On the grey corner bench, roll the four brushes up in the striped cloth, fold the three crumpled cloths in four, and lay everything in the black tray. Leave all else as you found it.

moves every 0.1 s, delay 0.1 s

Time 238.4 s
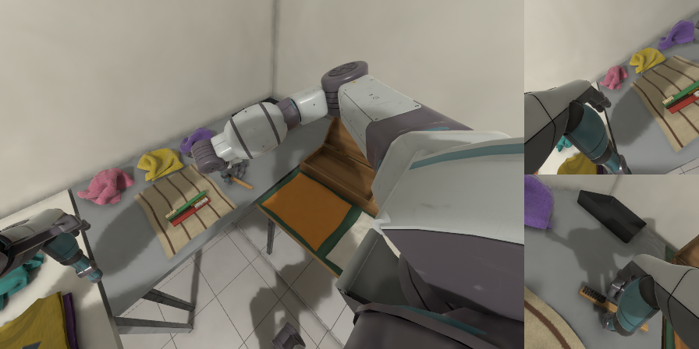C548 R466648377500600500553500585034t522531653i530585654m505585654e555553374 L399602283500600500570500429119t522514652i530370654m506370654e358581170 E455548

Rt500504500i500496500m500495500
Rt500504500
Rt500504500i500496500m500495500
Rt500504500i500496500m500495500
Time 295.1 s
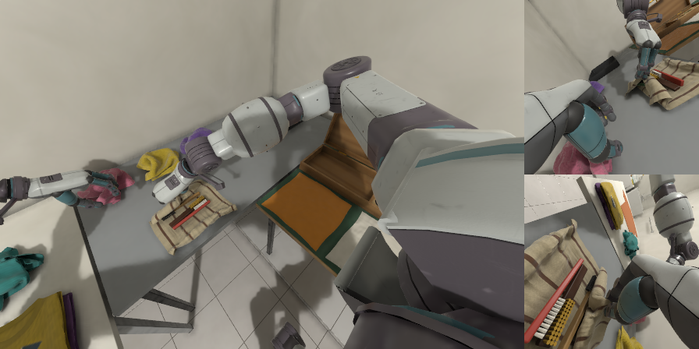C548 R416633342461582542426500432000t521547654i530563655m506560654e556550375 L361628336518597519434526430041t521473653i530412655m506412654e363588204 E455548

R499500500499500500500
R498499501497499500500
R497499503495499500500e495488501
R497498505494499500500
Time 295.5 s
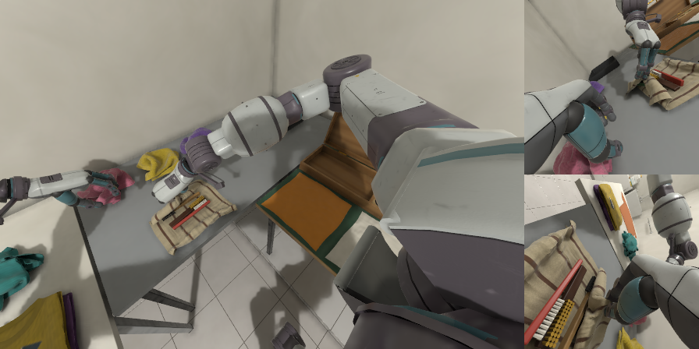C548 R415633343460583538427497432000t521547654i530563655m506560654e555547375 L361628336518597519434526430041t521473653i530412655m506412654e363588204 E455548

R497498504494499500500
R497498504494499500500
R496499504493499499500
R496498505493499500500
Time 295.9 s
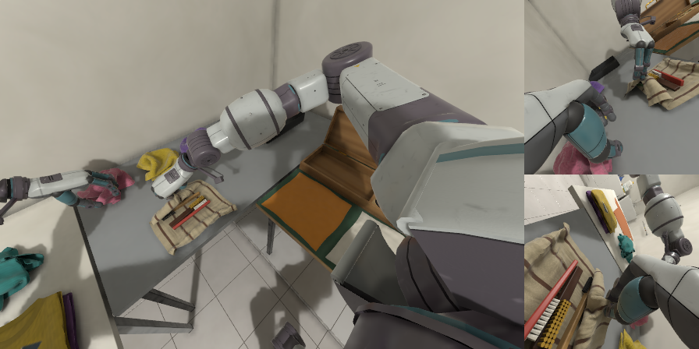C548 R414633344460586531428491431000t521547654i530563655m506560654e553543375 L361628336518597519434526430041t521473653i530412655m506412654e363588204 E455548

R496498505493499500500e489481500
R497498505494499500500e493487500
R496498506494499500500
R496498505493499500500e504513500
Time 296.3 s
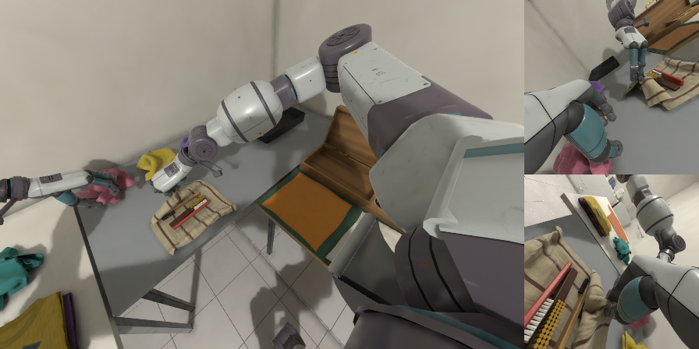C548 R413632346459589522429485431000t521547654i530563655m506560654e550535375 L361628336518597519434526430041t521473653i530412655m506412654e363588204 E455548

R496499504493499500500
R496498504493499501500
R497499505493499500500
R497498505494499500500
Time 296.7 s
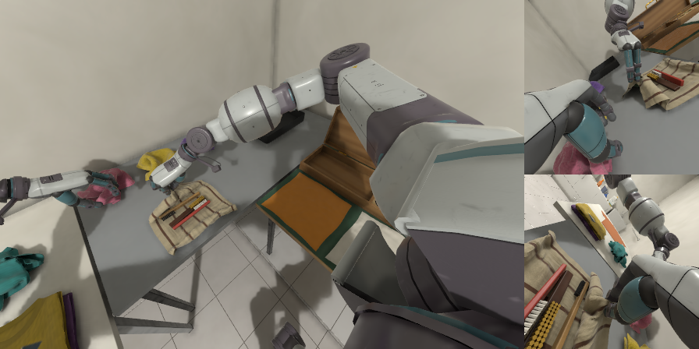C548 R411631347459590513430478432000t521547654i530563655m506560654e552543375 L361628336518597519434526430041t521473653i530412655m506412654e363588204 E455548

R496498504494499501500
R496499504493499501500
R496499505493499501500
R496498505494499500500
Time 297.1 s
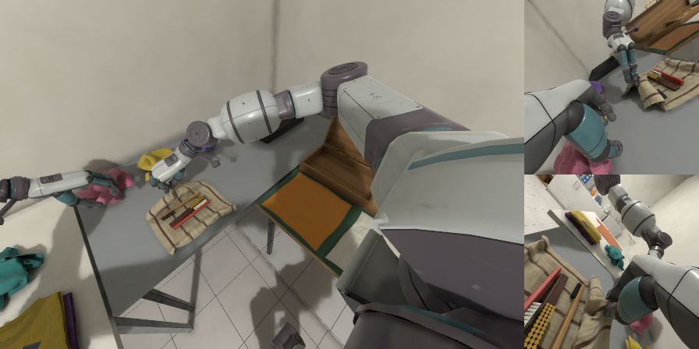C548 R409631349459591503431471434000t521547654i530563655m506560654e554553375 L361628336518597519434526430041t521473653i530412655m506412654e363588204 E455548

R497498504494499500500
R496498505493499501500
R496500505493499501500
R496499505494499500500
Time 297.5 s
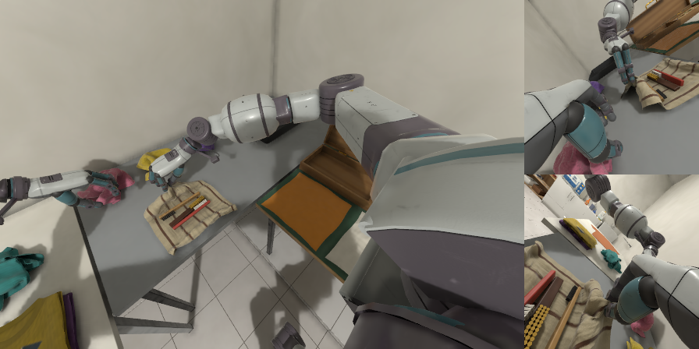C548 R408630351458591494432464436000t521547654i530563655m506560654e554559374 L361628336518597519434526430041t521473653i530412655m506412654e363588204 E455548

R497499504495499500500
R497499503495499500500
R498499502496500500500
R499499502497500500500
